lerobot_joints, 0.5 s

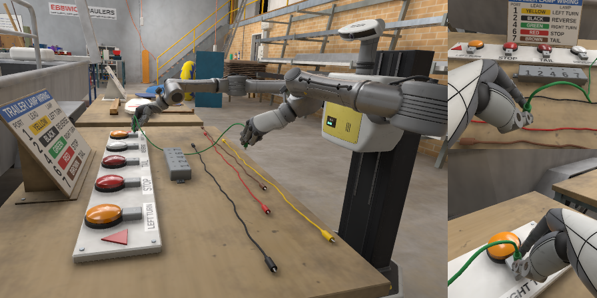R joints 73 54 -65 49 -116 42 -97, 903 -372 62, 47 39 -79, 64 -77 0, 0, tips 17 39 134, 17 62 135, 7 49 68, -11 47 60. L joints 74 69 -60 129 -127 66 -65, 556 102 118, 18 -57 -80, -95 -30 0, 2, tips 16 -37 135, 17 -62 135, 7 -49 67, -11 -47 60. Torso joints 526. Base. Camera 909 984 370, -29 -91 -29, -96 28 5
{"right_j1.pos": 72.8, "right_j2.pos": 54.1, "right_j3.pos": -65.0, "right_j4.pos": 49.1, "right_j5.pos": -116.2, "right_j6.pos": 42.4, "right_j7.pos": -96.9, "right_grip.pos": 0, "right_thumb_x.pos": 16.6, "right_thumb_y.pos": 38.7, "right_thumb_z.pos": 134.2, "right_index_x.pos": 17.3, "right_index_y.pos": 61.9, "right_index_z.pos": 134.9, "right_middle_x.pos": 7.1, "right_middle_y.pos": 48.7, "right_middle_z.pos": 67.7, "right_ring_x.pos": -11.3, "right_ring_y.pos": 46.8, "right_ring_z.pos": 60.1, "left_j1.pos": 73.8, "left_j2.pos": 69.0, "left_j3.pos": -60.0, "left_j4.pos": 129.2, "left_j5.pos": -126.6, "left_j6.pos": 66.2, "left_j7.pos": -65.0, "left_grip.pos": 2, "left_thumb_x.pos": 16.3, "left_thumb_y.pos": -37.3, "left_thumb_z.pos": 134.7, "left_index_x.pos": 17.1, "left_index_y.pos": -62.5, "left_index_z.pos": 135.3, "left_middle_x.pos": 6.9, "left_middle_y.pos": -48.6, "left_middle_z.pos": 67.5, "left_ring_x.pos": -10.8, "left_ring_y.pos": -46.9, "left_ring_z.pos": 60.2, "t1.pos": 526.1, "forward.pos": 0.0, "left.pos": 0.0, "turn_left.pos": 0.0}

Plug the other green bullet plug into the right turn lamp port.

{"right_j1.pos": 72.4, "right_j2.pos": 53.3, "right_j3.pos": -65.1, "right_j4.pos": 48.2, "right_j5.pos": -116.3, "right_j6.pos": 41.8, "right_j7.pos": -97.1, "right_grip.pos": 0, "right_thumb_x.pos": 20.6, "right_thumb_y.pos": 65.7, "right_thumb_z.pos": 123.2, "right_index_x.pos": 21.8, "right_index_y.pos": 36.0, "right_index_z.pos": 122.1, "right_middle_x.pos": 7.1, "right_middle_y.pos": 48.7, "right_middle_z.pos": 67.7, "right_ring_x.pos": -11.2, "right_ring_y.pos": 46.1, "right_ring_z.pos": 60.0, "left_j1.pos": 73.8, "left_j2.pos": 68.9, "left_j3.pos": -60.0, "left_j4.pos": 129.0, "left_j5.pos": -126.5, "left_j6.pos": 66.2, "left_j7.pos": -65.1, "left_grip.pos": 0, "left_thumb_x.pos": 17.3, "left_thumb_y.pos": -46.3, "left_thumb_z.pos": 132.4, "left_index_x.pos": 19.2, "left_index_y.pos": -52.8, "left_index_z.pos": 132.4, "left_middle_x.pos": 6.9, "left_middle_y.pos": -48.6, "left_middle_z.pos": 67.4, "left_ring_x.pos": -10.8, "left_ring_y.pos": -46.3, "left_ring_z.pos": 60.5, "t1.pos": 525.9, "forward.pos": 0.0, "left.pos": 0.0, "turn_left.pos": 0.0}
